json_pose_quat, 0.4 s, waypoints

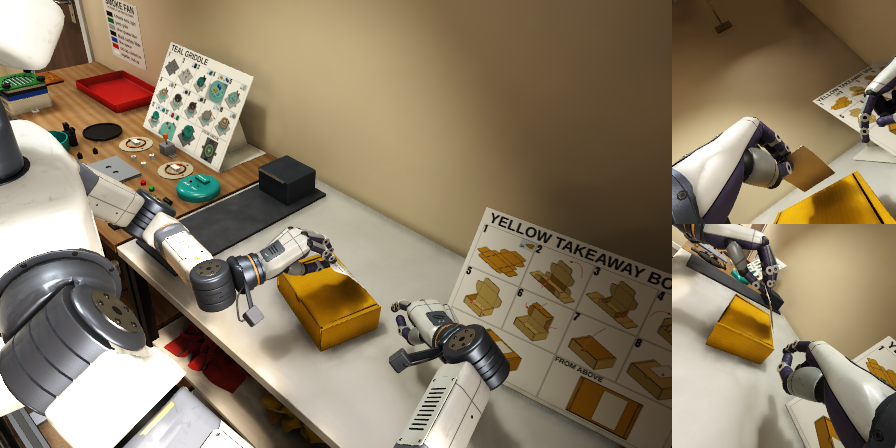R 568 -221 887, 13 32 -94, 37 86 34, 0, tips 33 78 94, 29 110 121, 5 40 64, -10 38 59, -22 38 55. L 513 -29 959, 85 -7 -53, -53 5 -85, 0, tips 15 -40 123, 21 -52 125, 4 -52 125, -13 -49 121, -28 -49 110. Base. Camera 72 -609 1575, 50 64 -59, 81 -58 6
{"right": {"position": [0.568, -0.221, 0.887], "rotation": [0.035, 0.198, 0.965, 0.171], "gripper": 0.000, "thumb": [0.033, 0.078, 0.094], "index": [0.029, 0.110, 0.121], "middle": [0.005, 0.040, 0.064], "ring": [-0.010, 0.038, 0.059], "little": [-0.022, 0.038, 0.055]}, "left": {"position": [0.513, -0.029, 0.959], "rotation": [0.328, -0.590, 0.645, -0.358], "gripper": 0.000, "thumb": [0.015, -0.040, 0.123], "index": [0.021, -0.052, 0.125], "middle": [0.004, -0.052, 0.125], "ring": [-0.013, -0.049, 0.121], "little": [-0.028, -0.049, 0.110]}, "base": [0.000, 0.000, 0.000]}

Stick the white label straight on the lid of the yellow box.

{"right": {"position": [0.568, -0.222, 0.887], "little": [-0.022, 0.037, 0.055]}, "left": {"position": [0.514, -0.030, 0.941], "rotation": [0.344, -0.584, 0.651, -0.342], "thumb": [0.015, -0.047, 0.121], "index": [0.020, -0.047, 0.123], "middle": [0.005, -0.049, 0.123], "ring": [-0.012, -0.048, 0.120]}}
